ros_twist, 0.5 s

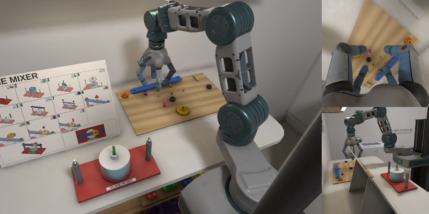R 600 79 154, -1 -3 -100, 98 -21 0, 70, tips 0 -44 157, 44 0 157, 0 44 157, -44 0 157. Base. Camera -136 425 736, 66 -34 -66, -41 -91 6

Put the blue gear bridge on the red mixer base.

twist: {linear: {x: 0.196, y: -0.100, z: -0.073}, angular: {x: -0.05, y: -0.02, z: -0.76}}
gripper: {position: 0.069}
thumb: {thumb_x: 0.000, thumb_y: 0.000, thumb_z: 0.000}
index: {index_x: 0.000, index_y: 0.000, index_z: 0.000}
middle: {middle_x: 0.000, middle_y: 0.000, middle_z: 0.000}
ring: {ring_x: 0.000, ring_y: 0.000, ring_z: 0.000}
cmd_vel: {linear: {x: 0.000, y: 0.000}, angular: {z: 0.000}}
